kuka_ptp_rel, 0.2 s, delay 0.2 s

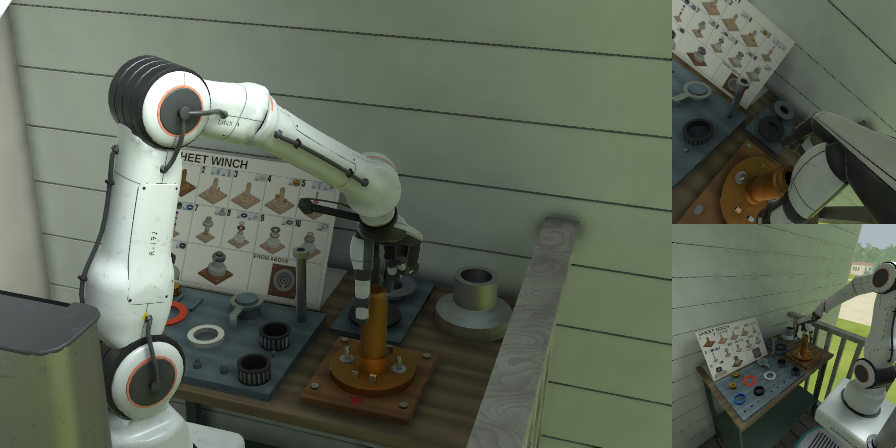R joints 31 6 119 25 37 -69, 546 -199 165, -8 -1 -100, 100 4 -8, 118, tips 22 -4 177, 33 134 181, 8 137 178, -14 57 94, -31 55 85. Torso joints 500. Base. Camera -803 -580 952, 86 29 -42, 32 -95 1

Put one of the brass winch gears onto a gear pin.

PTP_REL {A1 -4.63, A2 -2.39, A3 0.97, A4 -5.92, A5 -0.27, A6 9.01}
GRIP(114.3)
SET_thumb({thumb_x 0.0, thumb_y 0.7, thumb_z -1.3})
SET_index({index_x -0.5, index_y -6.3, index_z -0.6})
SET_middle({middle_x 0.0, middle_y -3.4, middle_z 0.0})
SET_ring({ring_x -0.5, ring_y 0.0, ring_z 1.2})
